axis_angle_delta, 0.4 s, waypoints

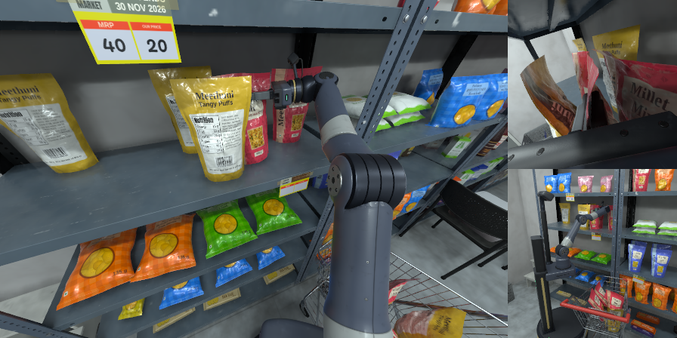R 557 316 1474, -23 97 -11, 97 23 0, 2. Base. Head 13 38. Camera 26 174 1616, 77 18 -61, 23 -97 0

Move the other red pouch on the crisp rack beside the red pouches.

position: 0.4 -0.6 -0.2; rotation: 0.89 0.44 -0.10 0.1; gripper: 0.0
base: 0.0 0.0 0.0
head: -0.1 0.0
